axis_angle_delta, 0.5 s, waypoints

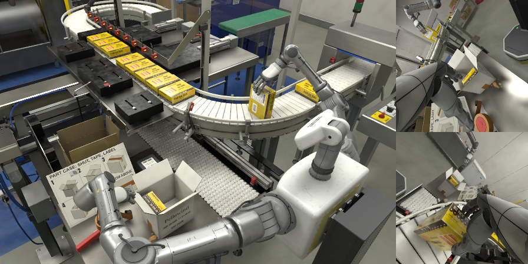R 655 -437 538, 26 -2 -97, 8 100 0, 79, tips 11 3 133, 25 98 136, 7 98 135, -11 99 131. L 568 500 360, 34 0 -94, 0 100 0, 104, tips 9 10 133, 25 -112 135, 6 -113 135, -11 -113 131. Base. Camera -224 735 1362, 61 -49 -62, -62 -78 1

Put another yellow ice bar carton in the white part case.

right position: 0.0 0.0 0.1; rotation: 0.96 0.02 -0.29 0.1; gripper: 6.7; thumb: 0.1 0.8 0.0; index: 0.0 -0.4 0.0; middle: 0.0 -0.6 0.0; ring: 0.0 -0.6 0.0
left position: 0.0 0.0 0.0; thumb: 0.0 0.0 0.0; index: 0.0 0.0 0.0; middle: 0.0 0.0 0.0
base: 0.0 0.0 0.0
